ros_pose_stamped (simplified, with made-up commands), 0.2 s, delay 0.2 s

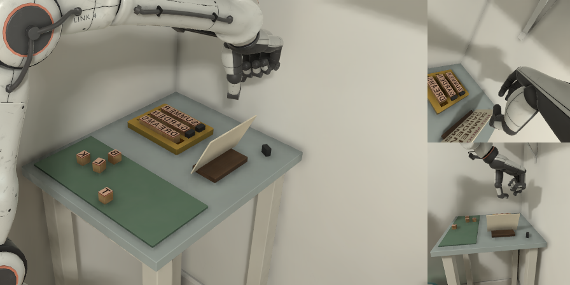R 718 -83 193, 15 2 -99, 97 19 15, 14, tips 24 42 155, 24 92 157, 9 62 106, -14 57 94, -30 56 84. Camera -270 -539 769, 74 38 -55, 49 -87 6
pose: {position: {x: 0.7179, y: -0.0831, z: 0.1930}, orientation: {x: 0.634, y: 0.769, z: 0.058, w: 0.052}}
gripper: {position: 0.0139}
thumb: {thumb_x: 0.0242, thumb_y: 0.0418, thumb_z: 0.1546}
index: {index_x: 0.0243, index_y: 0.0917, index_z: 0.1568}
middle: {middle_x: 0.0092, middle_y: 0.0622, middle_z: 0.1056}
ring: {ring_x: -0.0137, ring_y: 0.0574, ring_z: 0.0941}
little: {little_x: -0.0305, little_y: 0.0556, little_z: 0.0844}

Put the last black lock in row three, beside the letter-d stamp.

pose: {position: {x: 0.7621, y: -0.1238, z: 0.1377}, orientation: {x: 0.481, y: 0.871, z: 0.072, w: 0.065}}
gripper: {position: 0.0136}
thumb: {thumb_x: 0.0242, thumb_y: 0.0419, thumb_z: 0.1546}
index: {index_x: 0.0241, index_y: 0.0917, index_z: 0.1567}
middle: {middle_x: 0.0092, middle_y: 0.0622, middle_z: 0.1058}
ring: {ring_x: -0.0137, ring_y: 0.0574, ring_z: 0.0943}
little: {little_x: -0.0302, little_y: 0.0556, little_z: 0.0845}
